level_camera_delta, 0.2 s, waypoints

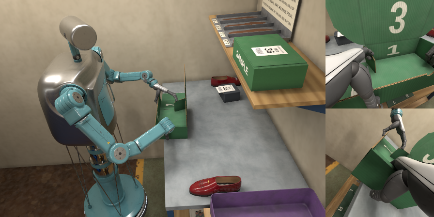R -54 1021 1112, 1 99 11, 10 -11 99, 30, tips 15 24 124, 21 70 126, 4 69 126. L -74 975 1368, -1 77 -64, -100 0 1, 96, tips -15 -5 113, 22 -132 105, 4 -128 108. Base. Camera 1901, -5 60 80, 100 8 0

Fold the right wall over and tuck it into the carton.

R506504499505498499499t500500500i499500499m500500500 L500501500500500501499t500498500i488501499m507503502 B500500500
